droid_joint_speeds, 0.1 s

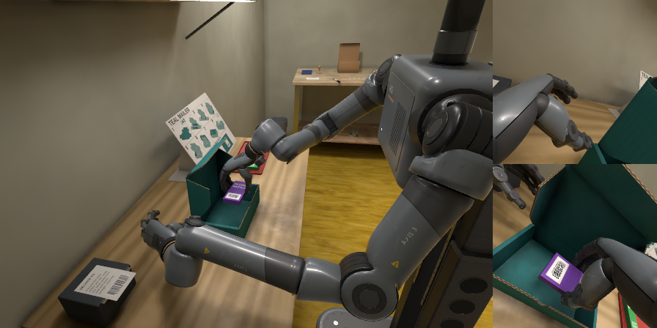R joints 35 31 -56 113 11 -91 72, 537 -32 995, 0 -1 -100, 100 -8 0, 51, tips 17 13 124, 27 80 124, 6 80 124, -16 80 121. L joints 20 22 -5 81 85 -43 4, 681 148 994, 13 -90 -41, -98 -6 -19, 75, tips 17 -1 124, 28 -92 125, 6 -92 124, -17 -93 121. Torso joints 766. Base. Camera 317 685 1506, 22 -85 -49, -97 -22 -4

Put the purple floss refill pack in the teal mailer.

[-0.01, 0.01, 0.00, 0.01, 0.00, 0.00, 0.00, 0.62, 0.000, 0.000, 0.000, 0.000, 0.000, 0.000, 0.000, 0.000, 0.000, 0.000, 0.000, 0.000, 0.00, 0.00, 0.00, 0.01, -0.01, 0.00, 0.01, 0.22, 0.000, 0.000, 0.000, 0.000, 0.000, 0.000, 0.000, 0.000, 0.000, 0.000, 0.000, 0.000, 0.000, 0.000, 0.000, 0.00]
